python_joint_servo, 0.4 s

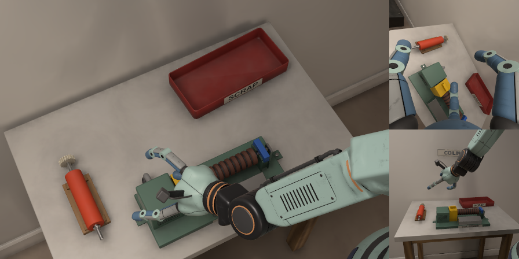R joints -10 1 138 52 -32 45, 487 -16 1089, 80 -27 -54, -20 -96 19, 107, tips 0 -86 145, 42 25 147, -42 25 147. Torso joints 279. Base. Camera 284 392 2109, 14 -45 -88, -96 -29 -1
arm.servo_j([-0.174, 0.015, 2.406, 0.913, -0.555, 0.778])
arm.gripper.move(0.107)
arm.move_thumb(0.000, -0.086, 0.145)
arm.move_index(0.042, 0.025, 0.147)
arm.move_middle(-0.042, 0.025, 0.147)
torso.move(0.279)
base.move(0.000, 0.000, 0.000)

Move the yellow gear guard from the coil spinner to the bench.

arm.servo_j([0.022, -0.006, 2.340, 0.928, -0.176, 0.449])
